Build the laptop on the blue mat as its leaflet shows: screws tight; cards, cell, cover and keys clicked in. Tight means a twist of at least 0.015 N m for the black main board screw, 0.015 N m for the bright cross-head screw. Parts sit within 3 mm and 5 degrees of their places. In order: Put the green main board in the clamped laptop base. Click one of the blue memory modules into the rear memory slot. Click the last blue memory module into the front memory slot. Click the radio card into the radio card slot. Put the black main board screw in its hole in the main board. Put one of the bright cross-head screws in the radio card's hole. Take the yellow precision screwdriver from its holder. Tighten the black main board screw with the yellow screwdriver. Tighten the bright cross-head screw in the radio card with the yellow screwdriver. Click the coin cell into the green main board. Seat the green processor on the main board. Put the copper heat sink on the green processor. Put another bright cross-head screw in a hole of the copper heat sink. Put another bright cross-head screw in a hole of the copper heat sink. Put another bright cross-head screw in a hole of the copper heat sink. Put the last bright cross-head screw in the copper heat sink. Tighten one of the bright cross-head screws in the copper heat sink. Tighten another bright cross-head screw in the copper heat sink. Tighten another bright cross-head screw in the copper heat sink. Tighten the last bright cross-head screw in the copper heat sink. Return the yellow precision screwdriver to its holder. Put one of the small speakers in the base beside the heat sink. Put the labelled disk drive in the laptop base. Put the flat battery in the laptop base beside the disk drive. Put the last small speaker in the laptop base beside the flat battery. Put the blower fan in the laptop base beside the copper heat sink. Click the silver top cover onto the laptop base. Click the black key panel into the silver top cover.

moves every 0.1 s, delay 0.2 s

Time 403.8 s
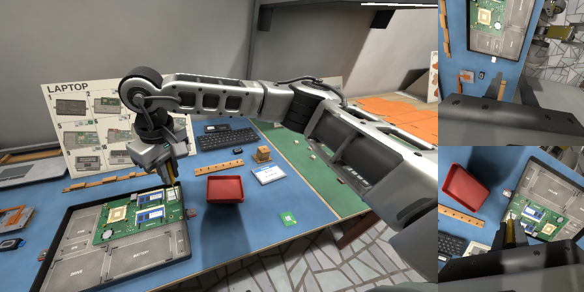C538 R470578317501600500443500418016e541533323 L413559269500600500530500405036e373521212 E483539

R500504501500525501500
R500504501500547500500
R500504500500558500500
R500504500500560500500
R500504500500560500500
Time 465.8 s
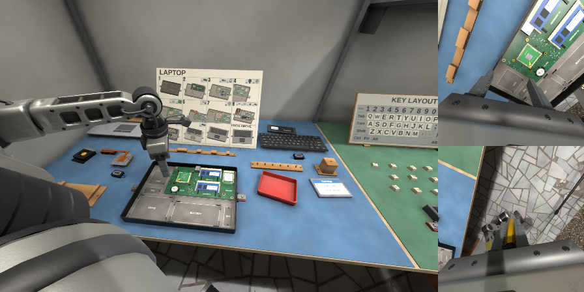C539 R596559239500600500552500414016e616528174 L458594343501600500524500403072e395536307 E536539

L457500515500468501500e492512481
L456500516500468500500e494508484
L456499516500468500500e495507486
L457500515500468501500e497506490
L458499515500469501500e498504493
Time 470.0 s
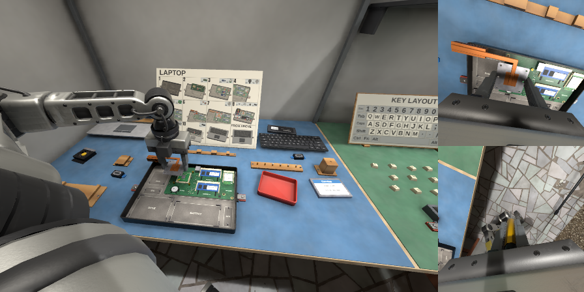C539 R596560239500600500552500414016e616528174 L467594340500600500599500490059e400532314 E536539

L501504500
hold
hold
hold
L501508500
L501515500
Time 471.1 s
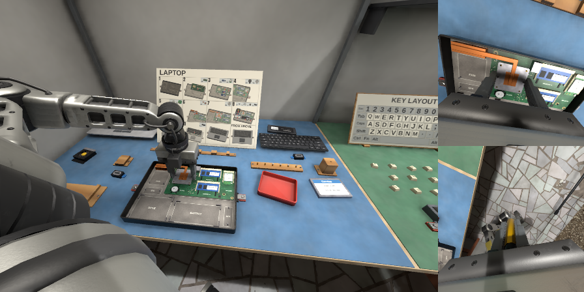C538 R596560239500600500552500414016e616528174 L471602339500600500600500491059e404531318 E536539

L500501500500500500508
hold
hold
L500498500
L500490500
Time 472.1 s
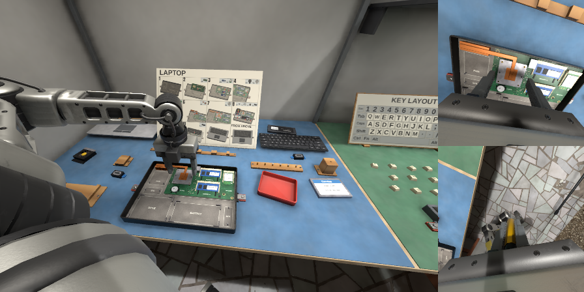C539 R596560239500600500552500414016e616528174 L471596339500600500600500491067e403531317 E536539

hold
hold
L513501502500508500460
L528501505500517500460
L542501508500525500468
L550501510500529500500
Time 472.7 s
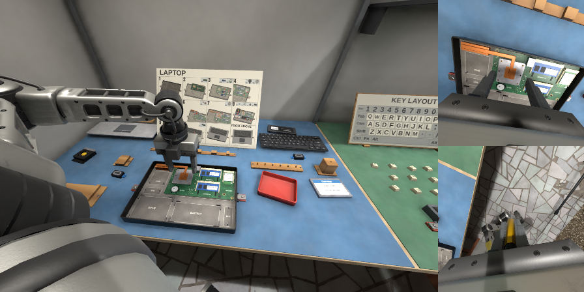C539 R596560239500600500552500415016e616528174 L472595339501600500599499490064e404530319 E536539

L554501510500532500500
L555501510500533499500
L555501511501532499500
L555500511501532499500
L555500510500533500500
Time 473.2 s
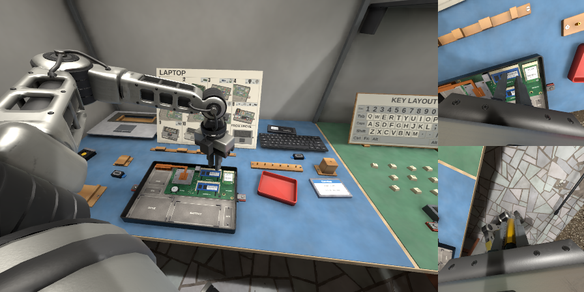C539 R596560239500600500552500414016e616528174 L500595344500600499577500437017e430523335 E536539

L555501511500533500500
L555501511501532499500e554501501
L554501511501531499500
L549500510501529500500
L541502508500524500500
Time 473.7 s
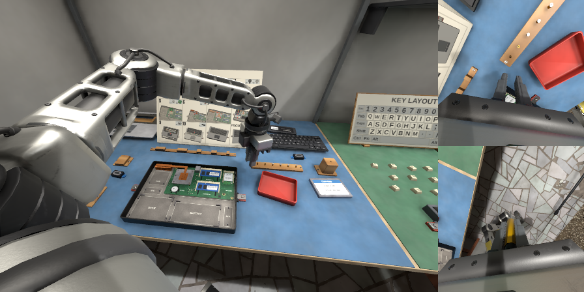C539 R596560239500600500552500414016e616528174 L527596349500600499533499406017e460523340 E536539

L526506506500516499500
L512510504501508499500
L503508503
hold
hold
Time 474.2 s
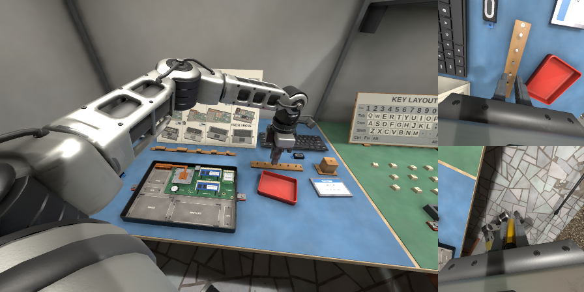C539 R596559239500600500552500415016e616528174 L548598353500600500490500401017e479527337 E536539

hold
hold
L500504501
L500508501
L500507500
hold
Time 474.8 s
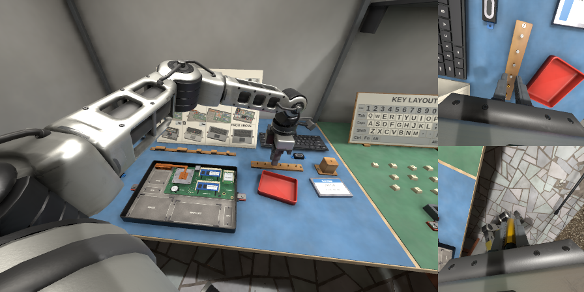C539 R596559239500600500552500414016e616528174 L548599353500600500490500401017e480528337 E536539

hold
L500500500500500500483
hold
hold
hold
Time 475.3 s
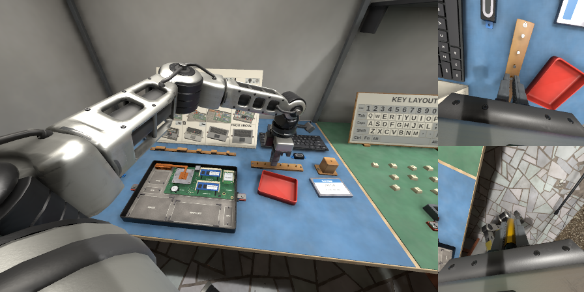C539 R596559239500600500552500414016e616528174 L548601353500600500490500401005e480529336 E536539

L500498500
L498489500
L494479499
L478476494500500500500
L462488488
L453496486
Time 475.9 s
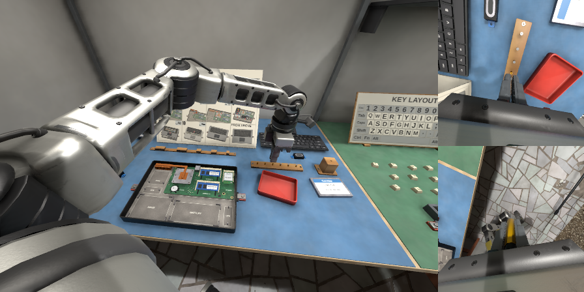C538 R596559239500600500552500414016e616528175 L546595353501600501490501401004e478527337 E536539

L451498485
L451499485
L451499485e453496497
L450500485e451496493
L450499485
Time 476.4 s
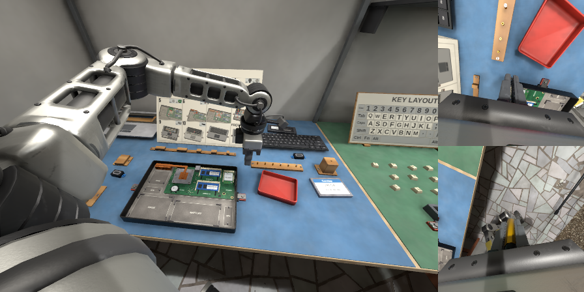C539 R596559239500600500552500414016e616528174 L521593345501600500490500401004e453522339 E536539

L451499485
L451499485
L451499485
L453499486
L458500488
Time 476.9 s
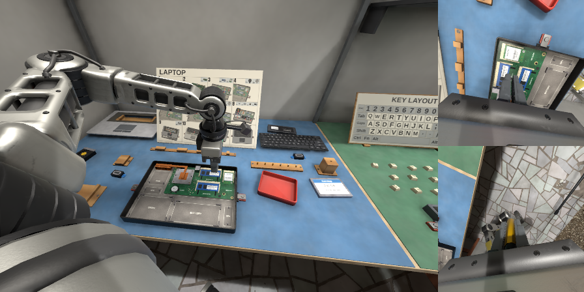C539 R596559239500600500552500414016e616528174 L494592337501600500490500401004e426523333 E536539

L466501490
L479506493
L490509497
L497507499
hold
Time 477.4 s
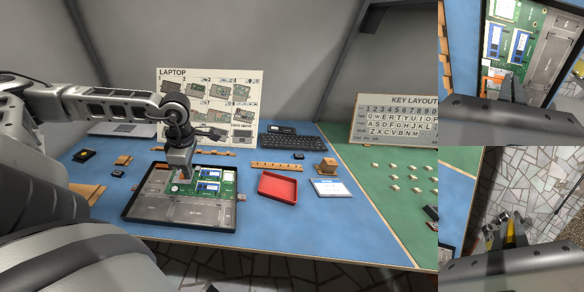C538 R596559239500600500552500414016e617528174 L477593332501600500490500401004e406530320 E536539

hold
hold
L500507501
L500514501
L500514500500499500500
L501509500
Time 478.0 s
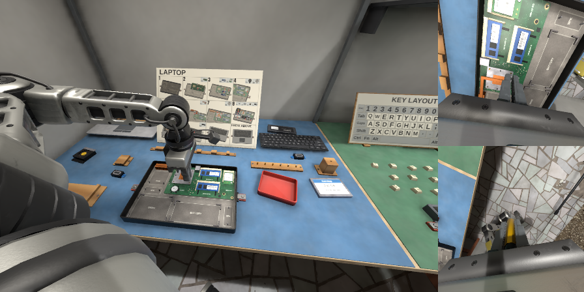C539 R596559239500600500552500414016e616528174 L476595332500600500490500401004e406530320 E536539

hold
L500501500
hold
hold
L500500500500500500512
hold
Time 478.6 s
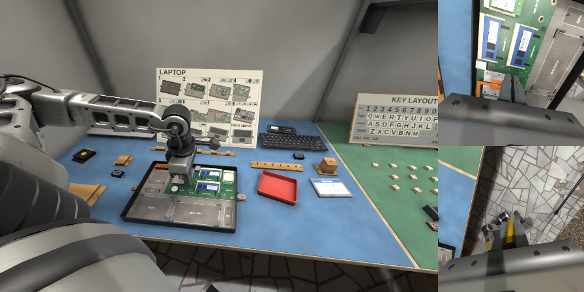C539 R596559239500600500552500414016e616528174 L476600332500600500491500400004e407531321 E536539

hold
hold
L500496500
L500488500
L500484500
L500487500
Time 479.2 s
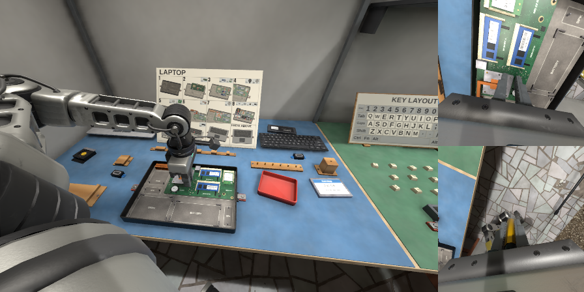C539 R596559239500600500552500414016e616528174 L477600332500600500491500400016e407531321 E536539

L500492500
L500496500
hold
hold
L511501503
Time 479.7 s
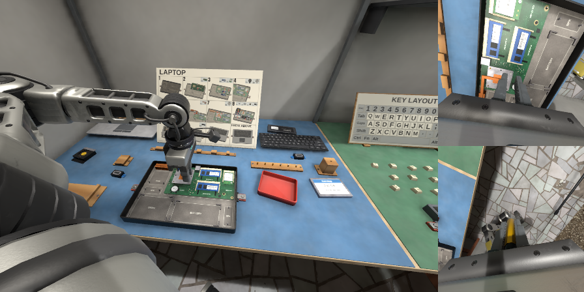C539 R596559239500600500552500414016e616528174 L477594332500600500491500400016e406530320 E536539

L524501506e526489520
L537501510e537484527
L545500512
L548501513
L549501513
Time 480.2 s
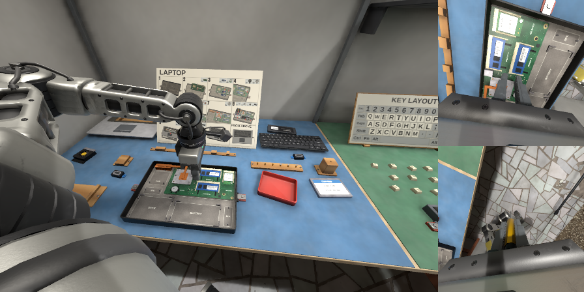C539 R596559239500600500552500414016e616528174 L483595334500600500491500400016e415526327 E536539

L550501513
L550501513
L550501513
L549501513e549498505
L549501513
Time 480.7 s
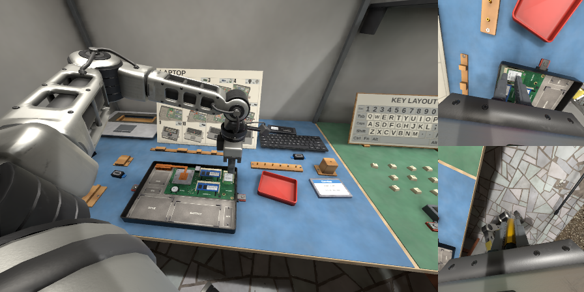C539 R596560239500600500552500414016e616528174 L510595341500600500491499400016e443523338 E536539

L549500513501501500500
L548501513
L547501513
L542501512
L534502509
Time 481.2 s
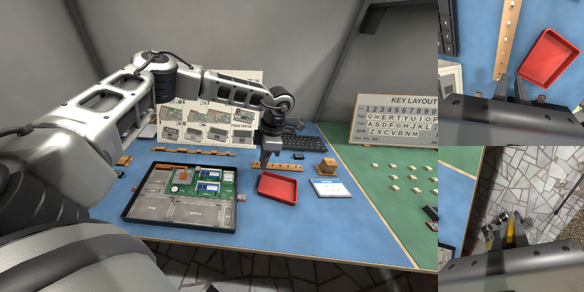C539 R596560239500600500552500414016e616528174 L539596348499600500490500401016e470525339 E536539

L521507506
L509510504
L502507502
L500502501
hold
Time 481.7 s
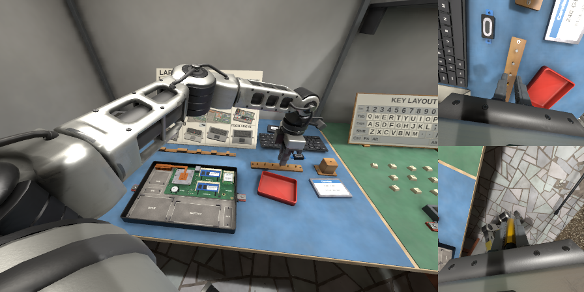C538 R596560239500600500552500415016e616528174 L555598352499600500490500401016e487529334 E536539

hold
hold
L500505500
L500509500
L500508500
hold
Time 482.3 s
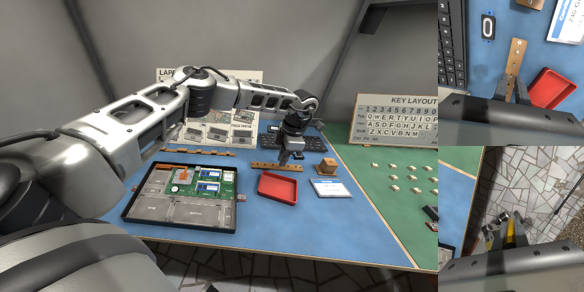C538 R596560239500600500552500414016e616528174 L555600353500600500490500401016e487530334 E536539

hold
hold
L500500500500500499484
hold
hold
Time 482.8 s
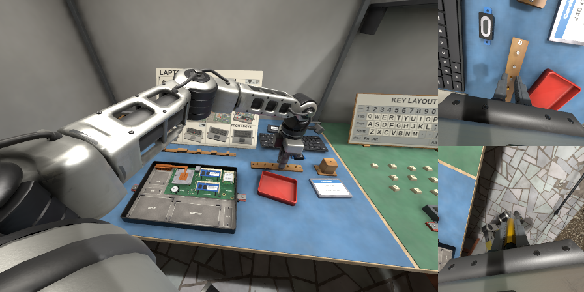C539 R596560239500600500552500414016e616528174 L555602352500600500490500401015e487531334 E536539

hold
L498493500
L496482500
L484475499
L466482497
L453494497
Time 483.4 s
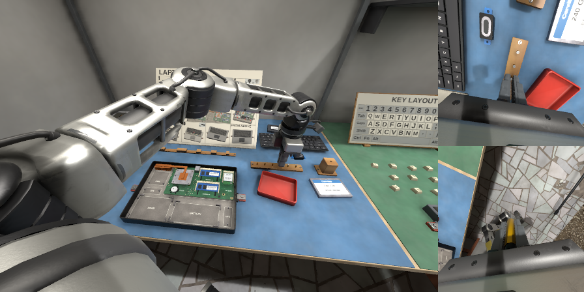C539 R596560239500600500552500415016e616528174 L554599352500600500490500401005e485529334 E536539

L448498496
L447498495499500501500e449490505
L447499496
L447499496
L447500496
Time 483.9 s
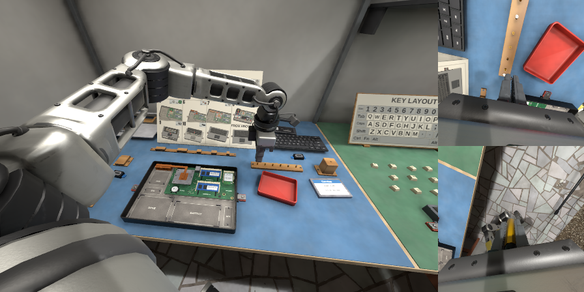C539 R596560239500600500552500414016e616528174 L534594351501600501490501401004e461523340 E536539

L447499496
L447499496
L448499495
L448499496
L448499496
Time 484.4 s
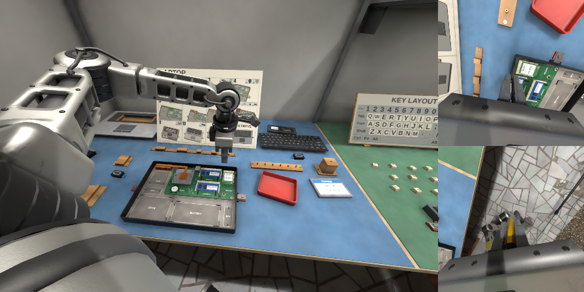C539 R596560239500600500552500414016e616528174 L502593349501600500490500401004e432523336 E536539

L448498496
L452499496
L458500497
L470503498
L484508499
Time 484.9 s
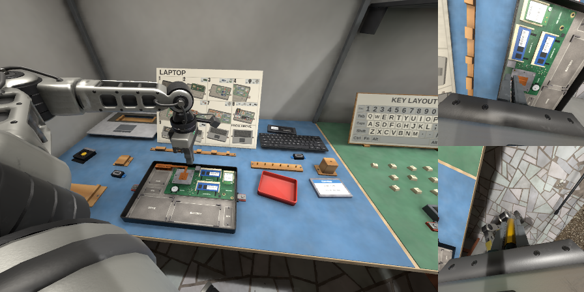C539 R596559239500600500552500414016e616528174 L474592346501600500490500401004e407529321 E536539

L494509499
hold
hold
L500500500
hold
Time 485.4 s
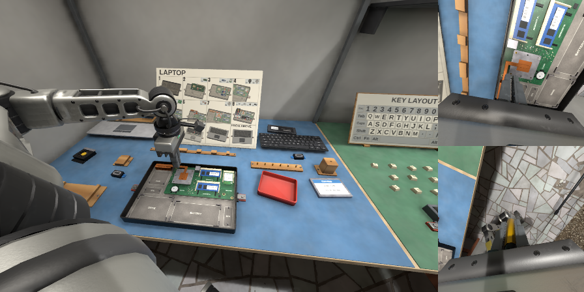C539 R596559239500600500552500414016e616528174 L466595346500600500490500401004e401532315 E536539

hold
L500507500
L500514501
L500513501
L500509500
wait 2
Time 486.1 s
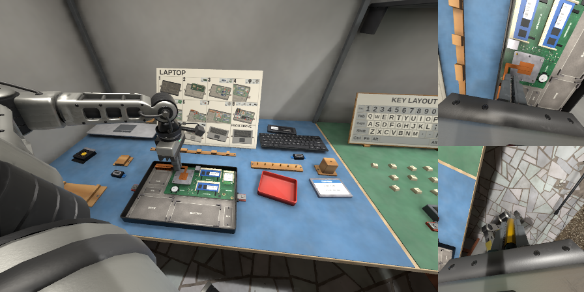C539 R596559239500600500552500414016e616528174 L466599346500600500490500401004e401532315 E536539

hold
L500501500500499500512
hold
hold
hold
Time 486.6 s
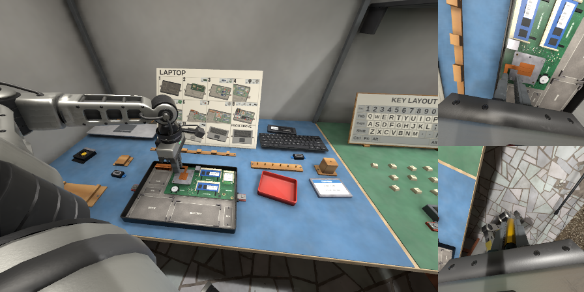C538 R596560239500600500552500414016e616528174 L465600346500600500490500400015e401533316 E536539

L500497500
L500490500
L500485500
L500486500
L500491500
hold
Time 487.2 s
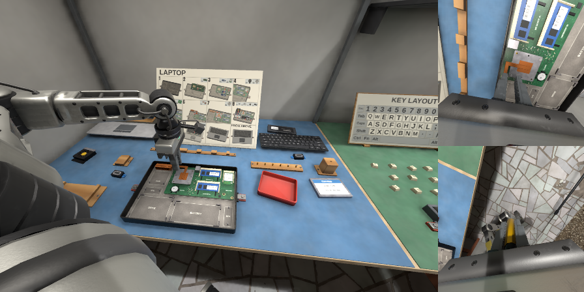C539 R596560239500600500552500414016e616528174 L465596346500600500491500400016e401532315 E536539

hold
hold
L512500501
L526500502
L539501503e530485527
L547501503
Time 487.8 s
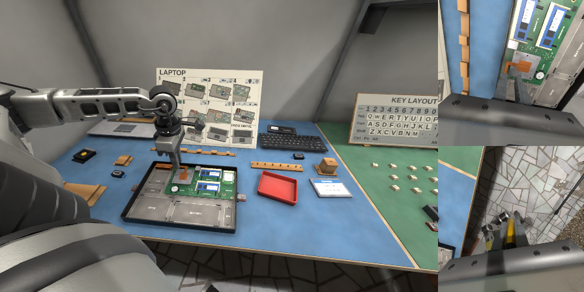C538 R596559239500600500552500414016e617528174 L467594346500600500491500400016e402532316 E536539

L551500504
L553502503
L553501503500501499500
L553501503
L552501503
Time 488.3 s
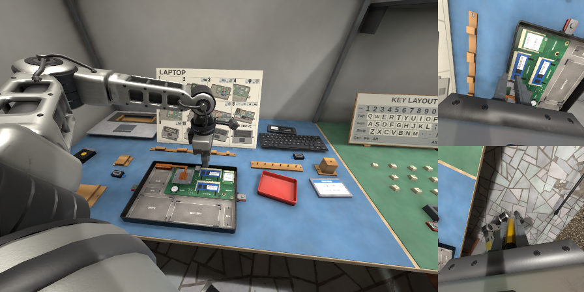C539 R596559239500600500552500414016e616528174 L489595347499600500491500400016e424524332 E536539

L552501504
L552500504
L552500503
L552501503e552500499
L552501504
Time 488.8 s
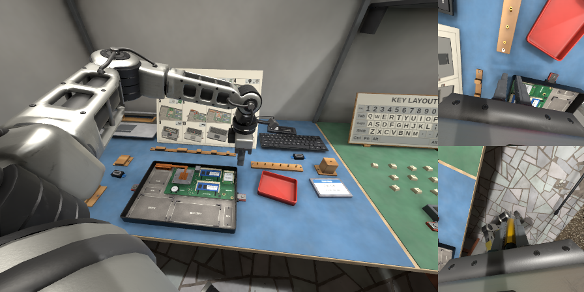C539 R596559239500600500552500414016e616528174 L518595349500600499490499401016e452523340 E536539

L552501504
L550501504
L545501503
L537502503
L523507502
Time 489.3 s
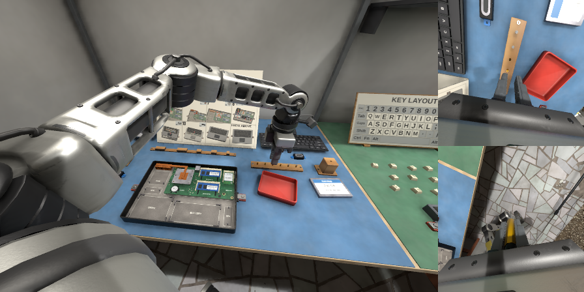C539 R596559239500600500552500414016e616528174 L549596351500600499490499401016e480526336 E536539

L510510502
L502507502
L501502501
hold
hold
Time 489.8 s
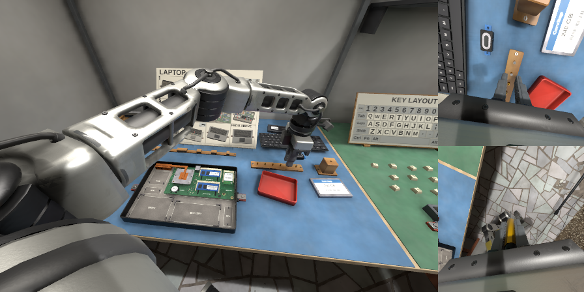C539 R596559239500600500552500415016e616528174 L561599352500600500490500401016e493530331 E536539

hold
L499505500
L500509500
L500507500
hold
hold
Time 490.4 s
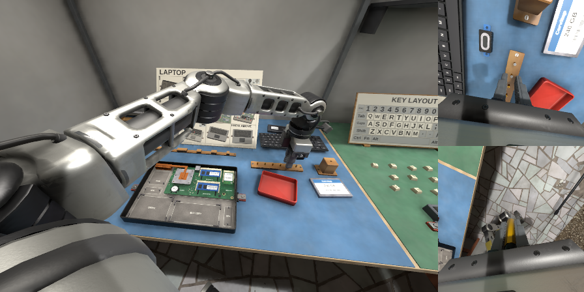C539 R596559239500600500552500414016e616528174 L561601352500600500490500401016e493531331 E536539

L500500500500500500484
hold
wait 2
L499498500
L497488500
L491477500
